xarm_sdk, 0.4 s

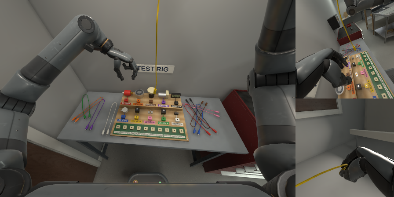R 526 -23 772, 74 53 -42, 1 62 78, 3, tips 17 36 123, 24 57 125, 6 53 125, -13 42 57. L 528 99 348, -19 -7 -98, -18 98 -3, 37, tips 17 -20 124, 26 -73 125, 6 -73 125, -13 -41 67. Base. Head 0 49. Camera 129 0 641, 66 0 -75, 0 -100 0
right.set_servo_cartesian([525.5, -23.0, 771.6, 118.4, 26.9, 139.3])
right.set_gripper_position(25)
right.move_thumb(17.0, 35.5, 123.0)
right.move_index(24.4, 57.2, 124.9)
right.move_middle(5.6, 52.5, 124.6)
right.move_ring(-13.5, 42.2, 56.8)
left.set_servo_cartesian([528.0, 99.3, 348.4, -178.2, -11.3, -169.9])
left.set_gripper_position(327)
left.move_thumb(16.9, -19.9, 123.7)
left.move_index(25.9, -73.3, 124.8)
left.move_middle(5.6, -73.3, 124.7)
left.move_ring(-13.1, -40.5, 66.7)
base.move(0.0, 0.0, 0.0)
head.move(0.0, 48.6)

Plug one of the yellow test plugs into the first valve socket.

right.set_servo_cartesian([525.6, -23.2, 771.4, 118.4, 26.8, 139.3])
right.set_gripper_position(0)
right.move_thumb(18.4, 49.8, 118.1)
right.move_index(23.5, 48.7, 121.7)
right.move_middle(5.6, 46.2, 120.6)
right.move_ring(-13.3, 41.8, 56.9)
left.set_servo_cartesian([555.1, 90.4, 337.9, -179.0, -16.6, -153.7])
left.set_gripper_position(329)
left.move_thumb(16.8, -20.4, 123.6)
left.move_index(25.8, -73.9, 125.3)
left.move_middle(5.6, -73.0, 124.8)
left.move_ring(-13.2, -40.7, 66.3)
